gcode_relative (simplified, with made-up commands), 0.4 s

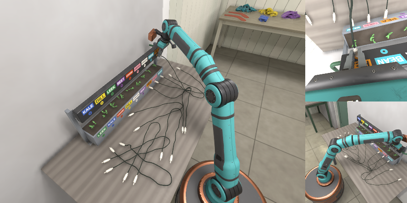R 898 -237 237, 29 10 -95, -30 95 0, 12. Camera 128 497 833, 53 -45 -72, -66 -75 -2

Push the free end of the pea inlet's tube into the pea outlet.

G91 G1 X2.2 Y2.4 Z-1.0 A0.0 B0.0 C0.1 S0.2
